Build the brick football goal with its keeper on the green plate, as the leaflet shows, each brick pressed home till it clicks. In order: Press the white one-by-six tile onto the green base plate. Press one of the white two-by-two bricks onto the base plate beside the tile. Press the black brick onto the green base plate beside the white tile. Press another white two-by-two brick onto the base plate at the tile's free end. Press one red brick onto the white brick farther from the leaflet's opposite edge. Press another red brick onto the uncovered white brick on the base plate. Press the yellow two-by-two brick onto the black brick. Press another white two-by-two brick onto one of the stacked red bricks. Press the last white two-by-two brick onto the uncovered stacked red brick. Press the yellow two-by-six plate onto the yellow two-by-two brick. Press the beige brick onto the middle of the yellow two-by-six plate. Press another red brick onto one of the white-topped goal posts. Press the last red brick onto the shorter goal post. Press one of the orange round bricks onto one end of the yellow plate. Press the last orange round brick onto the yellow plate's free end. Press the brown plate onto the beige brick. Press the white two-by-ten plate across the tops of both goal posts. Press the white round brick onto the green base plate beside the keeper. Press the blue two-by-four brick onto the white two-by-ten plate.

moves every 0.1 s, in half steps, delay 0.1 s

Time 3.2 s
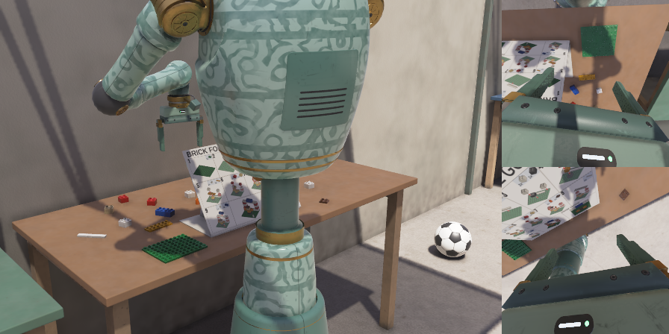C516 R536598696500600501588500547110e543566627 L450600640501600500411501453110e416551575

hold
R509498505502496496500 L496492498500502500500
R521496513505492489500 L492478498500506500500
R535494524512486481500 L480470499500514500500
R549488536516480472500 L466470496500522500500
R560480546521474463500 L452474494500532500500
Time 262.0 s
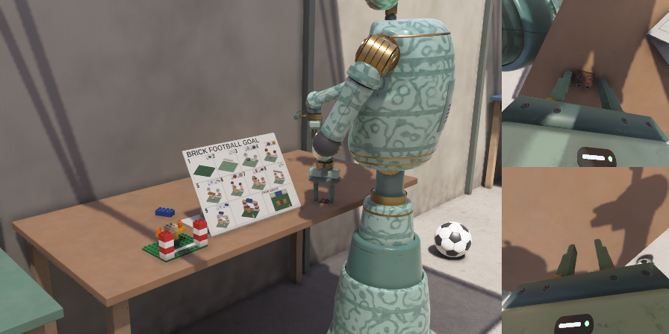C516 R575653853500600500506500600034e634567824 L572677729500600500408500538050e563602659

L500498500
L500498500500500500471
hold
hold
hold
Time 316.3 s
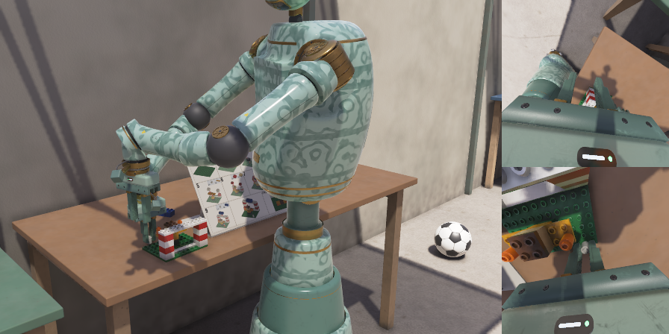C516 R421671627500600500429500430015e457583680 L431630567500600500416500555034e491571526

R502508501
R500510500
R501510498
hold
hold
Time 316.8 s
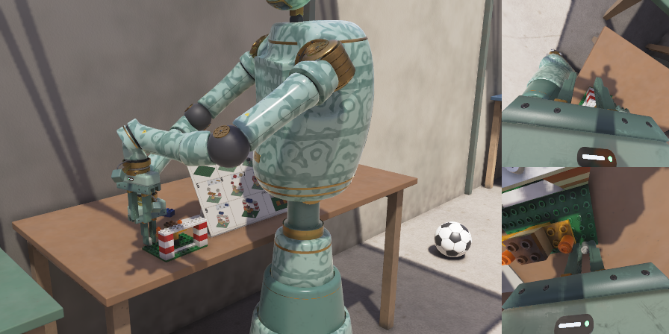C516 R421672627500600500429500430015e458584679 L431630567500600500416500555034e491571526

R502502501
R502496501
R501494498
hold
R501500498
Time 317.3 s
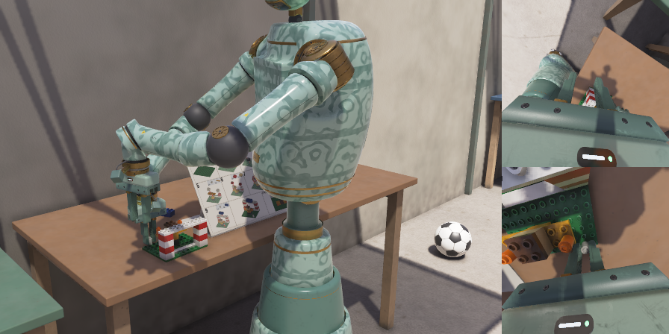C516 R421672626500600500429500430015e457584679 L431630567500600500416500555034e491571526

R500506500
R500510500
R500510500
hold
hold
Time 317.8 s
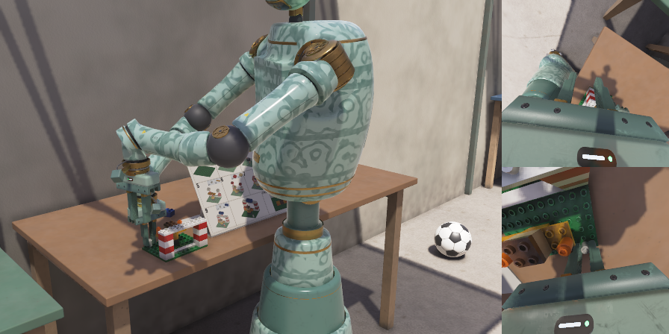C516 R421673626500600500429500430015e458584678 L431630567500600500416500555034e491571526

R500500500500500500519
R500496500
R500482500
R499466502
R490458512500498500500
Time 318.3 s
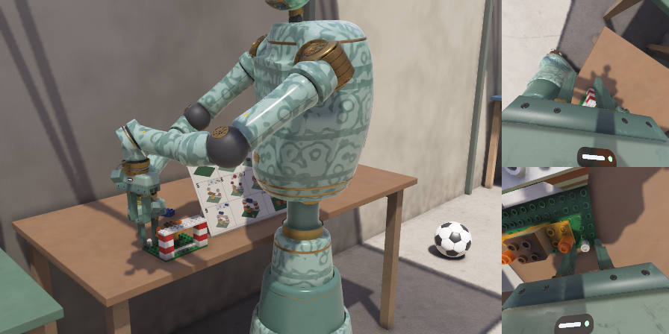C516 R421671626500600500429500430034e458584679 L431630567500600500416500555034e491571526

R475458529500496500517
R460468548500492500500
R450482563498488499500
R451490573500486500500
R455494578500486500500
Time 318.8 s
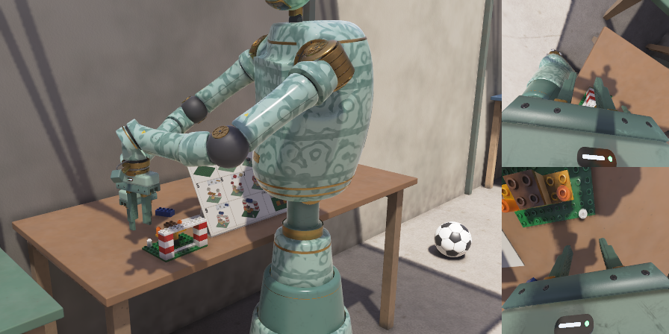C516 R411662638500600500434500425051e454579688 L431630567500600500416500555034e491571526

R463498581500486500500
R471500583500486500500e500486540
R482504585500484500500e503486547
R490504586500484500500
R505506586500486500500
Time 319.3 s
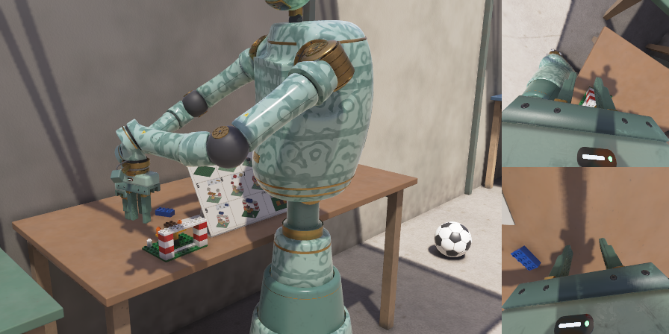C516 R403663661500600500446500416051e454575699 L431630567500600500416500555034e491572526

R514506587500486500500
R525506584500484500500
R533506582500486500500
R541508581500486500500
R546508574500486500500
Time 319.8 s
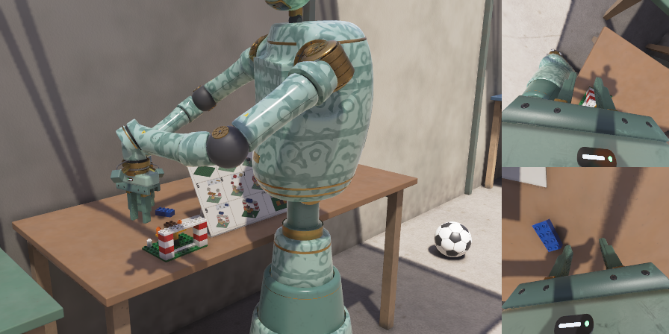C516 R409664685500600500458500409051e461573716 L431630567500600500416500555034e491572526

R544506561500490500500
R538504548500492500500
R529504533
R518502521500496500500
R510502511
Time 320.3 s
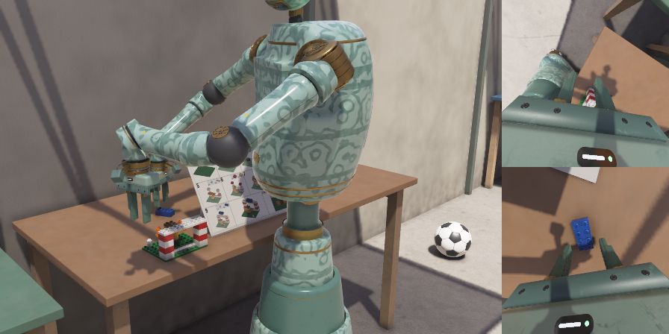C516 R419666698500600500466500406051e469570729 L431630567500600500416500555034e491572526

R506500506
hold
hold
hold
R506506494500502500500
R509514489500504500500
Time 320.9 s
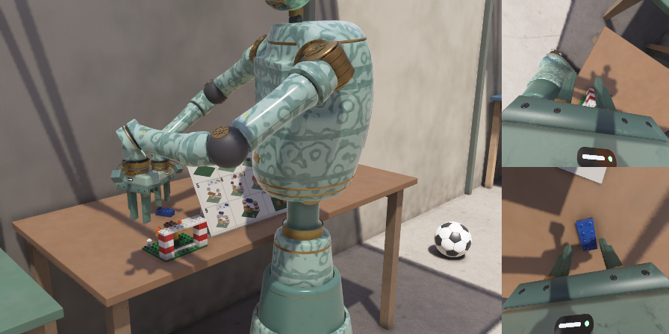C516 R420667699500600500466500406051e470570730 L431630567500600500416500555034e491572526

R509518489500504500500
R505518492
R503522495
R501526498
R501520498
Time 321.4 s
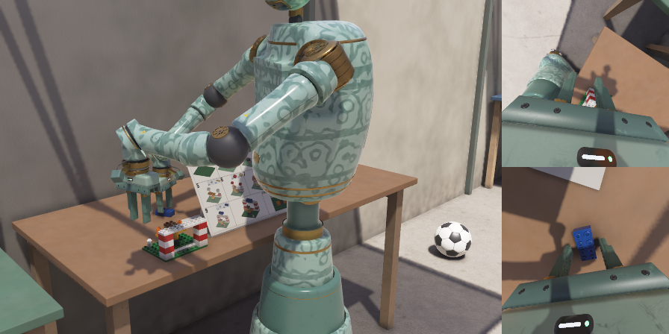C516 R422673697500600500465500406051e470573727 L431630567500600500416500555034e491572526

R501512498
hold
hold
R500500500500500500471
hold
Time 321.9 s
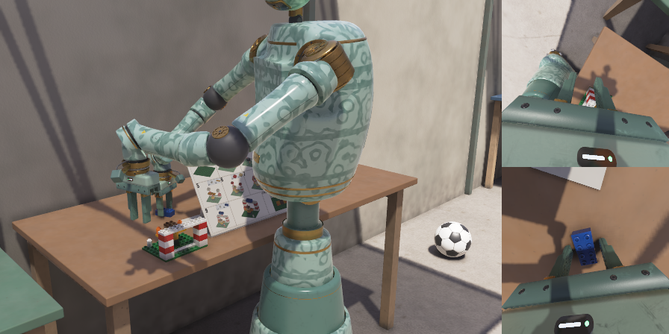C516 R422675697500600500464500407033e470574726 L431630567500600500416500555034e491572526

hold
hold
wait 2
R500482500
R499464497
R495450482500496500500
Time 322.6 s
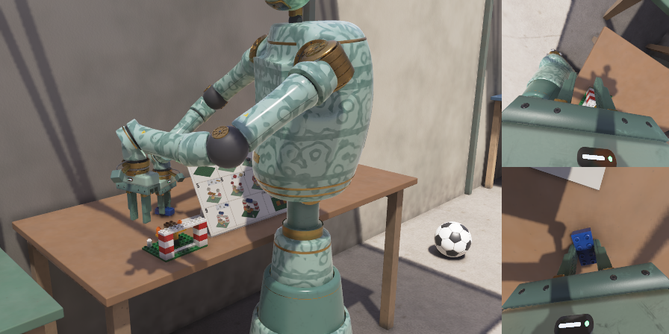C516 R421671697500600500465500407031e470572728 L431630567500600500416500555034e491572526

R489444465500488500500
R483444444500480500500
R480448426500476500500
R482456416500472500500e464494463
R487462412498470499500
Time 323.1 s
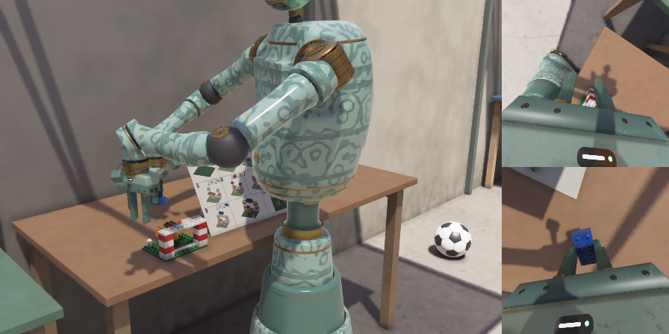C516 R417658683499600500480500402031e466569727 L431630567500600500416500555034e491572526

R493466413498468499500
R501470413500468500500
R508474413500468500500
R515476413500466500500
R523478415500466500500
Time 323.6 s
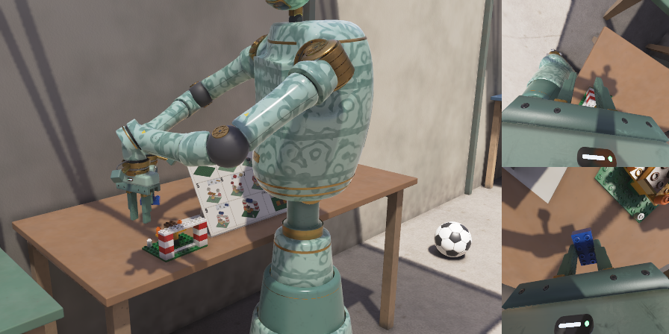C516 R418649656500600500514500401031e457570712 L431630567500600500416500555034e491571526

R532480419500466500500
R540484421498466499500
R548486424498466499500
R555488428500466500500
R560492431500468500500
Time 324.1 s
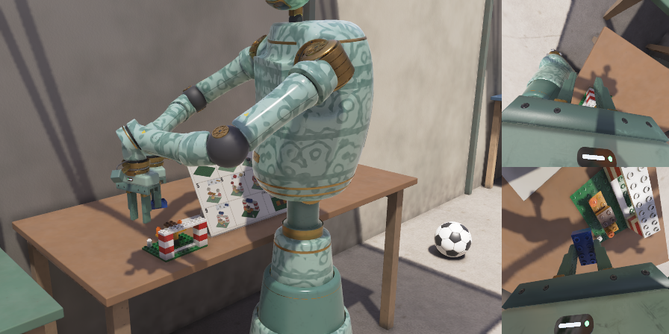C516 R428645636500600500543500410031e453572703 L431630567500600500416500555034e491571526

R567496436498468499500
R571498441498468499500
R564502451500474500500
R554506463500480500500
R539514475498486499500
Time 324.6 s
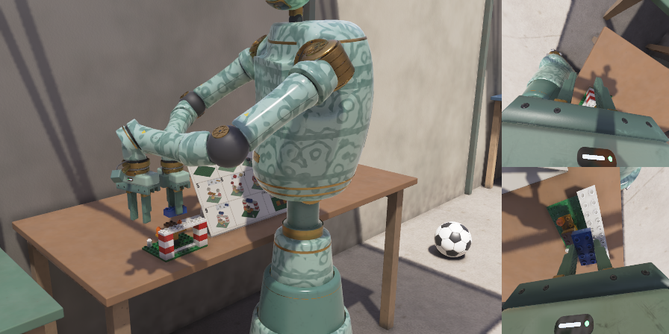C516 R445645620500600500566500425031e452575691 L431630567500600500416500555034e491571526

R522518488498492499500
R510514495
R503510499
R500506500
R500502500
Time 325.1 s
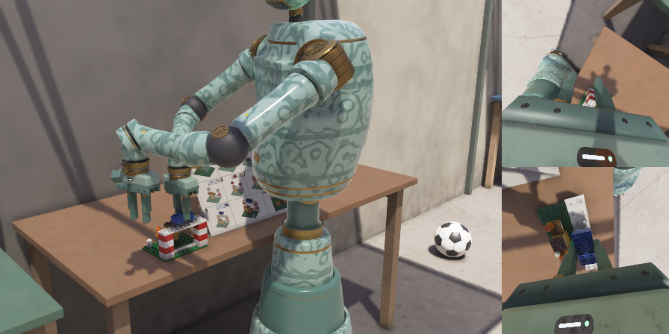C516 R449649618501600500570499429031e454578688 L431630567500600500416500555034e491571526

hold
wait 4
R500506500
R502512501502498501500
R502510501
R500508500499500502500
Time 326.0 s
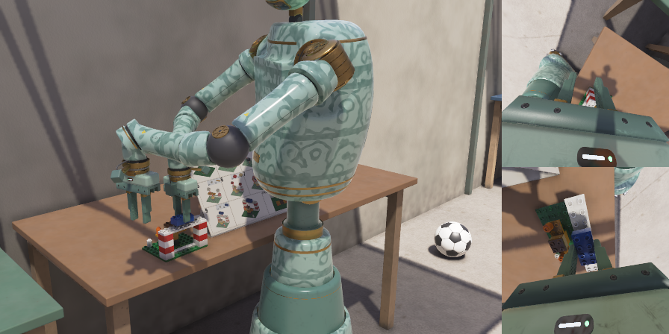C516 R449651618500600500571500429031e455579688 L431630567500600500416500555034e491571526

R500508500
R502510501
R502514501
R503518502
R503518502
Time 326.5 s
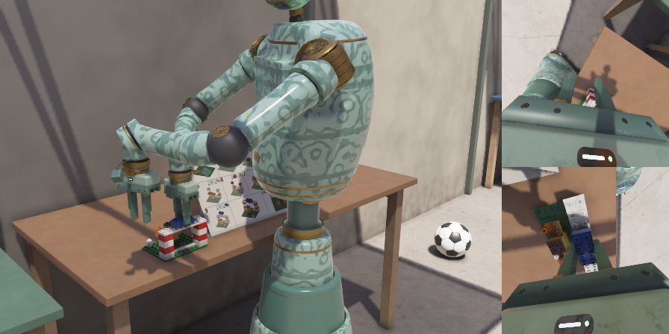C516 R449652618499600500570500429031e455580688 L431630567500600500416500555034e491571526

R503516502501500498500
hold
hold
R502518504
R502520504
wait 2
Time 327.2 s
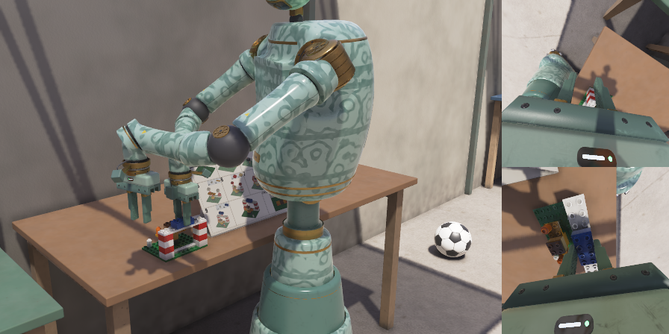C516 R449653618499600500570500429031e455580688 L431630567500600500416500555034e491571526

hold
R502522504
R502526504
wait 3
R502512504
R502500501
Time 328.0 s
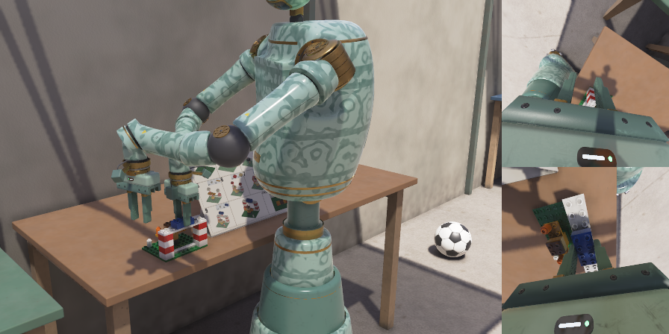C516 R449653618499600500570500429031e455580688 L431630567500600500416500555034e491571526

R502498501
R502498501501500498520
hold
hold
hold
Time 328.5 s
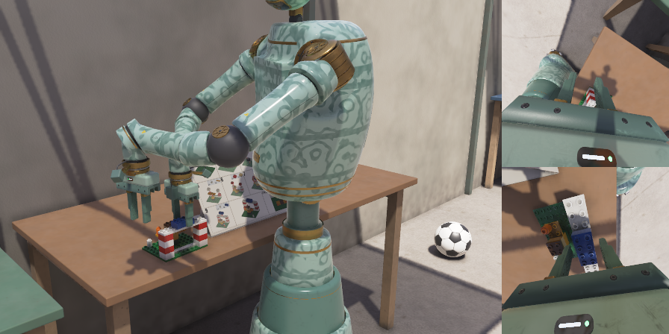C516 R449653618500600500570500429051e455580688 L431630567500600500416500555034e491571526

R500496500
R500484500
R500470500
R496454500500502500500
R489444502500506500529
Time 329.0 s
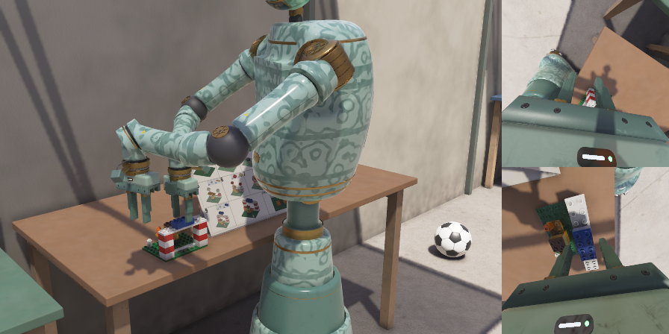C516 R449648618500600500570500429051e454578688 L431630567500600500416500555034e491571526

R475442503500514500500
R462450504500520500500
R455460507501522498500
R451468507501524498500
R449474506500526500500
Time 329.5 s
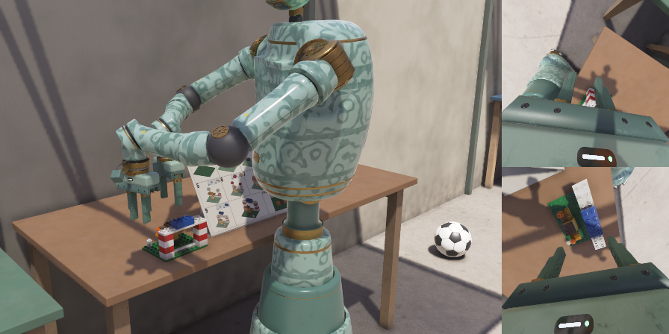C516 R438634619500600500556500417080e449569690 L431630567500600500416500555034e491571526

R449478506500526500500
R449480506502526501500
R451482507502526501500
R457486504500522500500
R465488504500518500500
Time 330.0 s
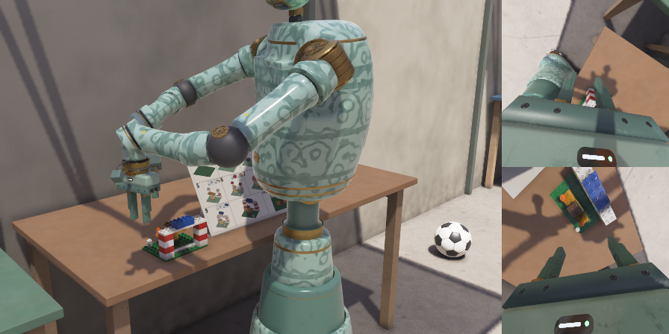C516 R426629621500600500536500407080e447565689 L431630567500600500416500555034e491571526

R476490504500512500500
R486492503500508500500
R494494501
hold
hold
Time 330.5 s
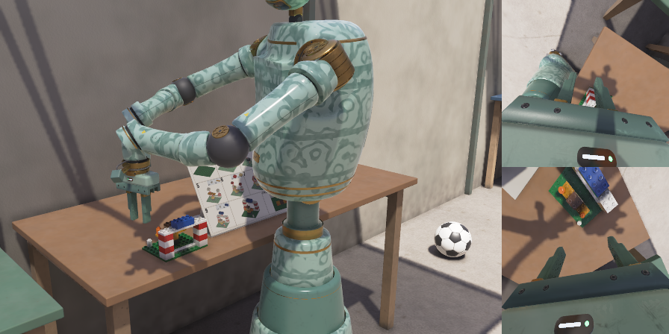C516 R421627621501600500528500404080e446563689 L431630567500600500416500555034e491571526

hold
hold
hold
R502500501
hold
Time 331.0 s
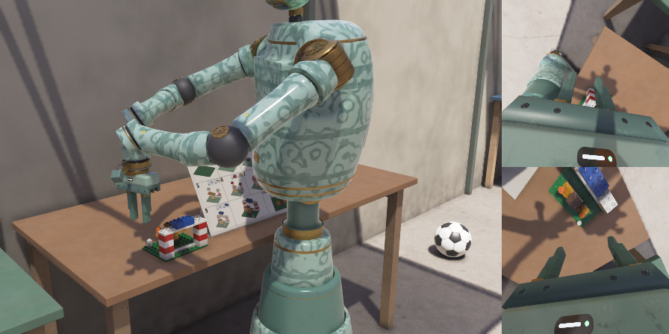C516 R421627621501600500528500404080e446563689 L431630567500600500416500555034e491571526

hold
hold
hold
hold
hold
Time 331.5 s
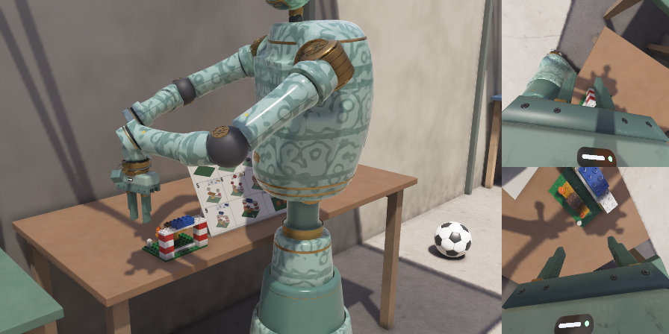C516 R421627621501600500528500404080e446563689 L431630567500600500416500555034e491571526

done
